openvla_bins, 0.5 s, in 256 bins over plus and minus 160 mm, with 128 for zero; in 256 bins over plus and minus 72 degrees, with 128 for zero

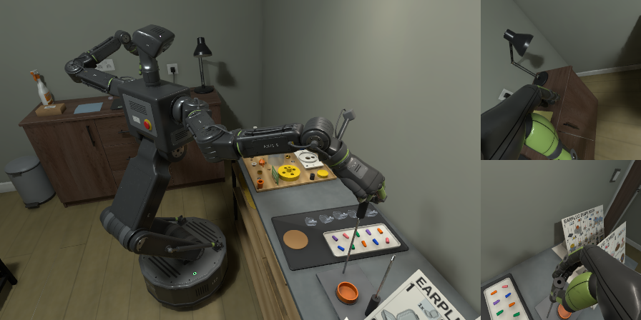R 324 84 704, 35 58 74, 69 38 -62, 13, tips 15 33 124, 24 59 125, 6 62 125, -10 43 56, -22 42 51. L -536 -525 1615, 3 84 55, -64 44 -63, 96, tips 15 12 123, 21 -106 124, 4 -106 125, -13 -107 122, -28 -104 102. Base. Camera 815, -3 -84 -55

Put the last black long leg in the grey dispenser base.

128 136 133 128 128 128 0 128 128 128 127 126 127 128 127 127 128 128 128 128 128 128 128 128 128 128 128 128 255 128 128 128 128 128 128 128 128 128 128 128 128 128 128 128 128 128 128
